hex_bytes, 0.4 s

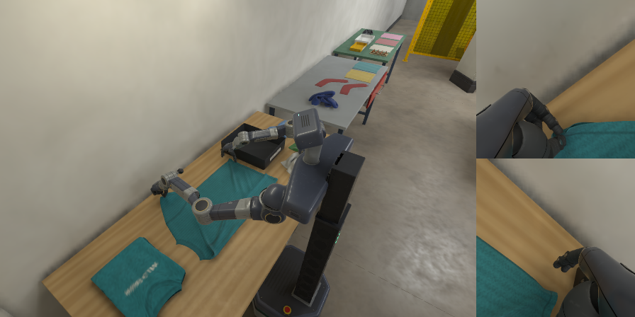R -64 1136 1364, 3 100 6, -82 -1 57, 90, tips 16 -4 125, 24 99 126, 6 102 125, -10 40 65, -21 39 59. L -436 1140 1035, 0 100 0, 82 0 -57, 0, tips 15 -39 123, 17 -53 124, 7 -45 63, -10 -43 56, -22 -42 51. Base. Camera 1987, 0 64 77, 100 0 0

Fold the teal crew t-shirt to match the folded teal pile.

7FE7FE8138158257FF3327FA80D7F17FF7B67F97FF7AC7F680080081A80080081A800800800800800800FFF800800800800800800800800800800800800800800800800800800
